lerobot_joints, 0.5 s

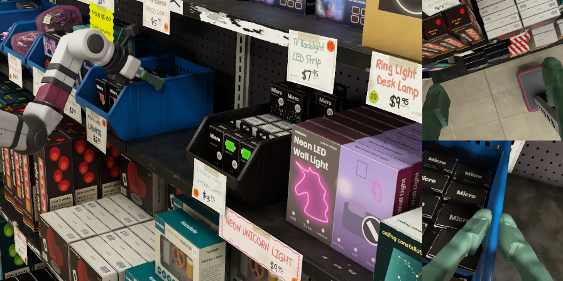R joints 59 -13 86 -20 -87 -164, 650 -80 134, 84 1 -55, 1 -100 -1, 5. L joints 46 117 119 -57 93 35, 289 285 258, 43 -4 -90, -7 -100 1, 100. Torso joints 916. Camera -185 -1490 612, 54 76 -36, 82 -57 2
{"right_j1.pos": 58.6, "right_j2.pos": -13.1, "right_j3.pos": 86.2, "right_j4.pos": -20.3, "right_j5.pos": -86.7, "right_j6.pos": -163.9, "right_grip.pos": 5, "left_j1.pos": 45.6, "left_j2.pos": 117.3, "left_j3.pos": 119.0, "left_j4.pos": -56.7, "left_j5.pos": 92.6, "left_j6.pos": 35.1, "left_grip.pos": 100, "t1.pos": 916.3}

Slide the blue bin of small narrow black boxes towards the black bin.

{"right_j1.pos": 58.6, "right_j2.pos": -13.1, "right_j3.pos": 86.1, "right_j4.pos": -20.4, "right_j5.pos": -86.6, "right_j6.pos": -164.0, "right_grip.pos": 0, "left_j1.pos": 45.7, "left_j2.pos": 117.2, "left_j3.pos": 118.9, "left_j4.pos": -56.8, "left_j5.pos": 92.7, "left_j6.pos": 35.1, "left_grip.pos": 100, "t1.pos": 916.2}
